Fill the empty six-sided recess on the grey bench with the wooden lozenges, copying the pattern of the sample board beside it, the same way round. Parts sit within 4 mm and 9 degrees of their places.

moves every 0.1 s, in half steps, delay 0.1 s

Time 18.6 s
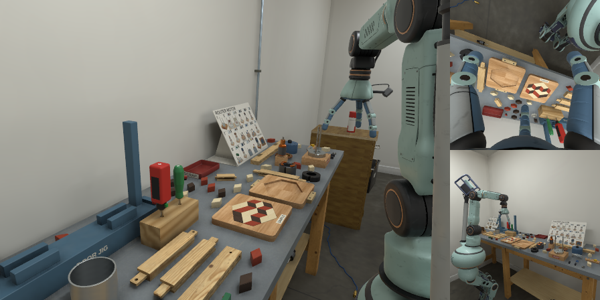C517 R601548475500600500440500420142t500418647i571541647m429541647e591478389

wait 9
R499500501t500501500i499500500m501500500
R490500504500502500500t500512500i490494500m510494500
R477502511500504500500
R457504518500506500500t500510499i491495499m509495499
R437506526500510500500t500507499i491495499m509495499
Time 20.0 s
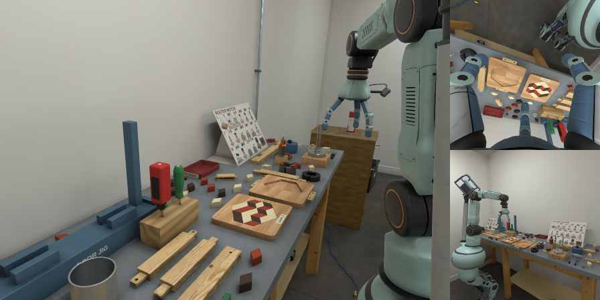C517 R597549476500600500438500422125t500429647i561535647m439535647e591478391

R420514534500514500500t500506500i490495500m510495500
R408522540500516500500t500505500i490494500m510494500
R402530542501518501500t500506500i489494500m511494500
R400538542501518501500t500507500i490494500m510494500
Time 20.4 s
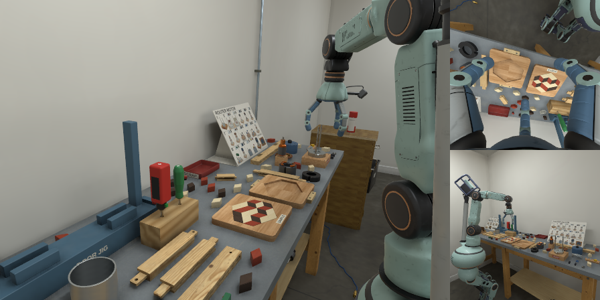C517 R579552484501600500430501429103t500437647i550529647m450529647e590480400

R401548541500516503500t500508500i490494499m510494499
R402556542500516503500t500509500i490494495m510494495
R402564542501518501500t500509500i490494491m510494491
R401572541501518501500t500509500i488493488m512493488
